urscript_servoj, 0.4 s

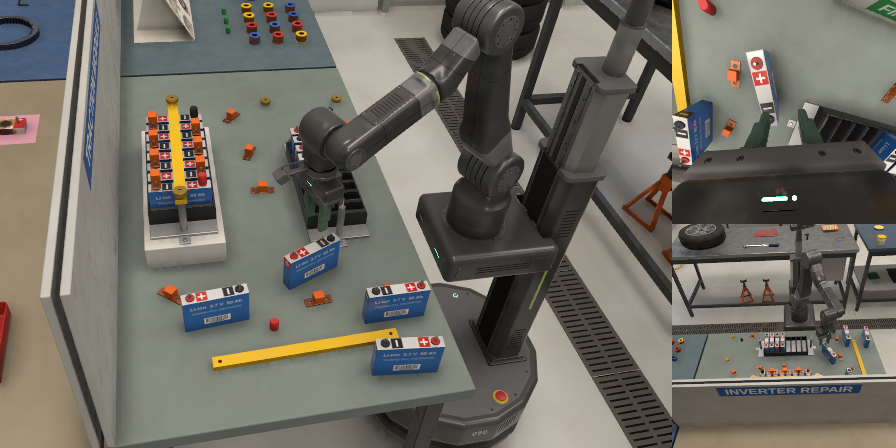R joints -25 27 84 -1 69 3, 514 135 126, 0 -1 -100, 37 -93 1, 40. Torso joints 407. Base. Camera 765 1121 1067, -21 -70 -68, -97 21 8
servoj([-0.4323, 0.4711, 1.4684, -0.0111, 1.2042, 0.0569])
rq_move(163)
set_torso([0.407])
set_base([0.000, 0.000, 0.0000])

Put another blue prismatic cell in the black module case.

servoj([-0.4889, 0.5342, 1.4151, -0.0024, 1.1933, 0.0571])
set_base([0.000, 0.000, 0.0002])
